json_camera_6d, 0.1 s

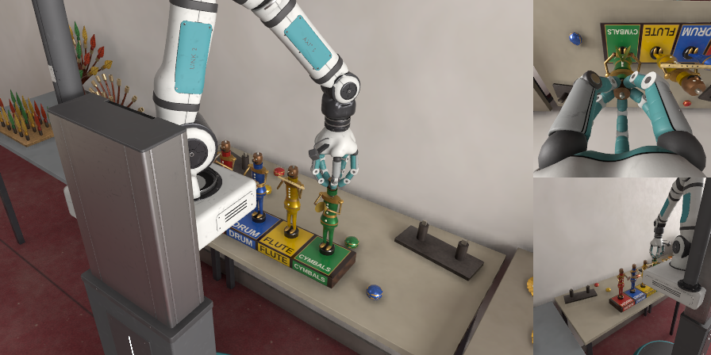R 166 7 1181, 1 85 53, 2 -53 85, 23, tips 0 -17 146, 17 -5 146, 11 16 146, -12 17 146, -19 -6 146. Base. Camera 905, 0 -85 -53
{"arm": {"position": [0.166, 0.007, 1.181], "rotation": [-1.000, -0.006, 0.025, 0.025, -0.533, 0.846], "gripper": 0.023, "thumb": [0.000, -0.017, 0.146], "index": [0.017, -0.005, 0.146], "middle": [0.011, 0.016, 0.146], "ring": [-0.012, 0.017, 0.146], "little": [-0.019, -0.006, 0.146]}, "base": [0.000, 0.000, 0.000]}

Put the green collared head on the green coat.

{"arm": {"position": [0.166, 0.012, 1.184], "rotation": [-1.000, -0.007, 0.026, 0.025, -0.534, 0.845], "gripper": 0.008, "thumb": [0.000, -0.003, 0.137], "index": [-0.004, 0.000, 0.132], "middle": [-0.002, -0.003, 0.133], "ring": [0.000, 0.000, 0.133], "little": [0.003, 0.003, 0.132]}, "base": [0.000, 0.000, 0.000]}
